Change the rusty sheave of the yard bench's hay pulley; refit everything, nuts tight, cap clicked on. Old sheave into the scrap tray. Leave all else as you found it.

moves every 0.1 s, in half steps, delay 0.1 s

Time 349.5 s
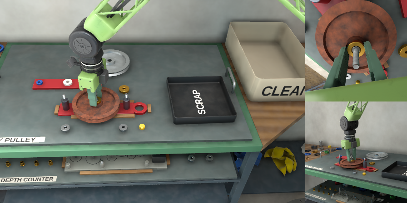C543 R462682440500600500524500597032e542539420

hold
hold
hold
R500484500
R500468500
R500452500
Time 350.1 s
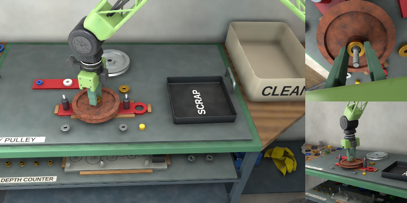C543 R462679440500600500524500597032e544537420

R500446500
R501444502
R501452506
R502466524
R503482548
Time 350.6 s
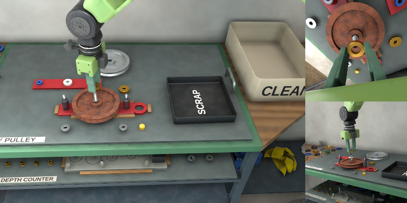C543 R462666442500600500524500597032e549530420

R505500577
R507514598
R509524606
R507526607
R507530607
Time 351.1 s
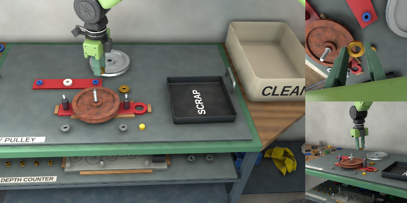C543 R464670467500600499524500597032e549536436

R507534607
R508536604501500502500
R509536602
R508534596
R506534583
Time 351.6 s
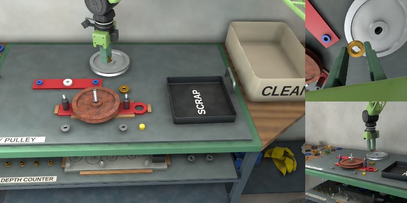C543 R466680497500600499524501597032e549547454

R504526559
R503518535
R501506515
R500502504
hold
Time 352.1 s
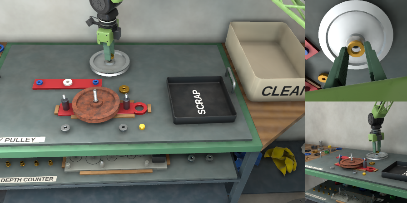C543 R466683504500600500524500597032e549552459

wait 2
R500504500
R500510500
R500514500
R499514498
R499512498
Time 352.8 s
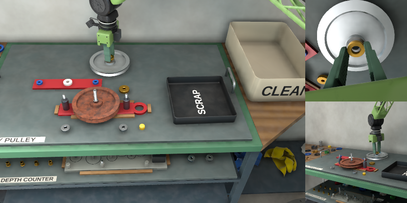C543 R466686504500600500524500597032e548554460

R500508500500500500511
hold
R500502500
hold
hold
